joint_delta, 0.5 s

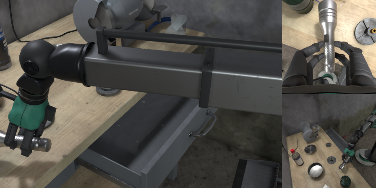R joints -68 149 188 1 -70 88, 386 835 952, 12 32 -94, 94 -35 0, 22, tips 19 -19 145, 18 19 146, -18 18 146, -18 -17 146. Torso joints 853. Camera -236 654 1509, 80 -12 -59, -16 -99 -1

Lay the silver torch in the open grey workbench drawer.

R554473472558492304486t500534480i500451466m500453467r500547467 T501
